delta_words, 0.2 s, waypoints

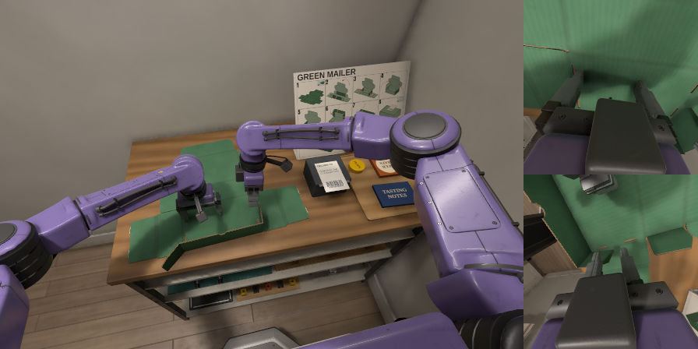R -29 611 396, -4 99 -16, -10 16 98, 36. L -184 681 379, 0 100 0, 98 0 20, 94. Base. Head -12 52. Camera 1476, 0 79 62, 100 0 0

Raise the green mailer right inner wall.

R left 10 down 11 near 2 tipnear 1 ccw 5 L left 1 down 1 away 3 tipaway 0
